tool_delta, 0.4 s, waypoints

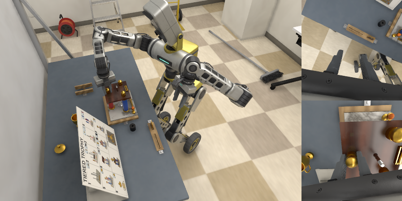R -290 938 962, 0 100 0, 89 0 46, 25. L 104 813 748, -26 95 -14, -48 0 88, 42. Base. Camera 1106, -3 73 68, 100 4 0

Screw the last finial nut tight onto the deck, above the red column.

R500500500500500500511 L500500500 B500500500
